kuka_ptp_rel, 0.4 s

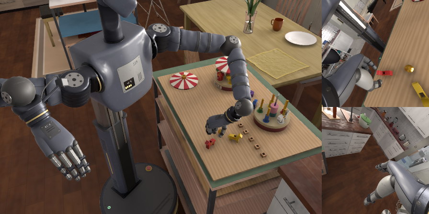R joints 68 124 -35 132 112 -71 20, 304 -408 1329, 0 0 -100, 100 0 0, 96, tips 15 -12 123, 21 106 124, 4 106 125, -13 107 122, -28 104 102. L joints 77 44 -104 92 115 -81 -122, 409 200 969, 2 -7 -100, 95 33 0, 22, tips 15 -21 124, 15 -73 125, 7 -43 74, -10 -40 66, -21 -39 60. Torso joints 846. Base. Camera 796 -569 1903, -51 54 -67, 76 65 -5

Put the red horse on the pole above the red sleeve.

L: PTP_REL {A1 -0.70, A2 -6.46, A3 -1.65, A4 -0.37, A5 -4.48, A6 -4.48, A7 -7.94}
L: GRIP(22.1)
